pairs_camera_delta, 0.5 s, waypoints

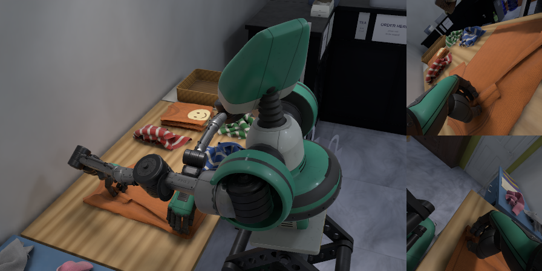R -49 292 1304, 3 83 55, -41 52 -75, 18, tips 15 30 124, 21 63 125, 4 64 125, -13 64 121, -28 66 109. L -304 199 1457, 3 84 54, -73 39 -57, 20, tips 15 -30 125, 21 -65 125, 4 -65 125, -12 -64 122, -28 -66 109. Base. Camera 978, -3 -84 -55

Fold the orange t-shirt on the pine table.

R: position x=+15 y=-32 z=+21 grip=+14 thumb thumb_x=+0 thumb_y=-7 thumb_z=+0 index index_x=+0 index_y=+7 index_z=+0 middle middle_x=+0 middle_y=+7 middle_z=+0 ring ring_x=+0 ring_y=+7 ring_z=+0 little little_x=+0 little_y=+7 little_z=+0 | L: position x=+24 y=-31 z=+21 rotation rx=-0.5 ry=-13.6 rz=-8.9 grip=+12 thumb thumb_x=+0 thumb_y=+6 thumb_z=+0 index index_x=+0 index_y=-5 index_z=+0 middle middle_x=+0 middle_y=-5 middle_z=+0 ring ring_x=+0 ring_y=-6 ring_z=+0 little little_x=+0 little_y=-6 little_z=+0 | base forward=+0 left=+0 turn_left=+0.0
